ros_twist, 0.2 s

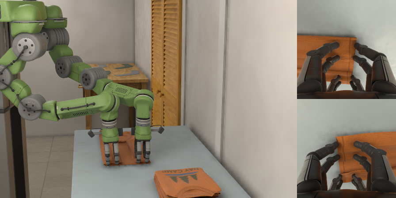R 394 -176 801, 4 9 -99, -17 98 9, 33, tips 18 -24 147, 18 24 147, -18 24 146, -18 -25 147. L 518 -155 802, -4 6 -100, 17 -98 -7, 33, tips 18 24 147, 18 -25 147, -18 -24 147, -18 25 147. Base. Camera 581 -1880 1425, -2 98 -21, 100 2 0

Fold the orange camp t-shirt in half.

right_twist: {linear: {x: 0.001, y: -0.001, z: -0.005}, angular: {x: 0.00, y: 0.00, z: 0.00}}
right_gripper: {position: 0.033}
right_thumb: {thumb_x: 0.000, thumb_y: 0.000, thumb_z: 0.000}
right_index: {index_x: 0.000, index_y: 0.000, index_z: 0.000}
right_middle: {middle_x: 0.000, middle_y: 0.000, middle_z: 0.000}
right_ring: {ring_x: 0.000, ring_y: 0.000, ring_z: 0.000}
left_twist: {linear: {x: -0.002, y: 0.000, z: -0.007}, angular: {x: 0.00, y: 0.00, z: 0.00}}
left_gripper: {position: 0.033}
left_thumb: {thumb_x: 0.000, thumb_y: 0.000, thumb_z: 0.000}
left_index: {index_x: 0.000, index_y: 0.000, index_z: 0.000}
left_middle: {middle_x: 0.000, middle_y: 0.000, middle_z: 0.000}
left_ring: {ring_x: 0.000, ring_y: 0.000, ring_z: 0.000}
cmd_vel: {linear: {x: 0.000, y: 0.000}, angular: {z: 0.00}}
